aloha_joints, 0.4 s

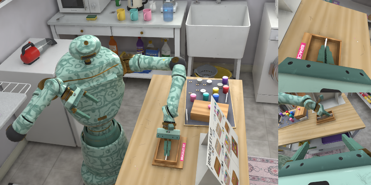R joints 91 45 -38 143 -125 101 10, 398 -98 1101, 46 64 -62, 80 -60 -3, 110. L joints -61 137 57 93 -97 29 7, 664 169 894, 54 -42 -73, -61 -79 -1, 3. Torso joints 214. Base. Camera 1510 -268 2013, -74 28 -61, 42 91 -8
[-1.057, 2.388, 1.003, 1.627, -1.695, 0.509, 0.129, 0.03, 1.596, 0.794, -0.660, 2.492, -2.184, 1.763, 0.182, 1.00, 0.214, 0.000, 0.000, 0.000]

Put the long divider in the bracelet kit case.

[-1.060, 2.390, 1.002, 1.624, -1.690, 0.511, 0.126, 0.17, 1.597, 0.794, -0.660, 2.492, -2.183, 1.763, 0.182, 1.00, 0.213, 0.000, 0.000, 0.000]
